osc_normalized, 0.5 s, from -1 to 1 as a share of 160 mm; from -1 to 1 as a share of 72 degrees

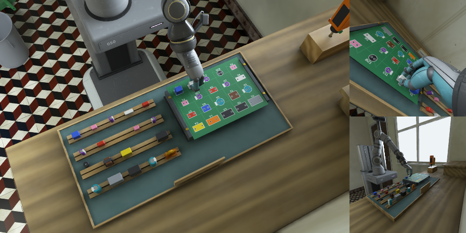R 437 108 60, 0 0 -100, 100 -8 0, 5, tips 13 29 104, 20 47 106, 5 48 105. Base. Camera 778 -122 796, -34 17 -92, 44 90 1

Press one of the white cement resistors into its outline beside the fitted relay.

[0.005, -0.004, -0.020, 0.000, 0.000, 0.000, 1.00, 0.000, 0.000, 0.000, 0.000, 0.000, 0.000, 0.000, 0.000, 0.000, 0.000, 0.000, 0.000]
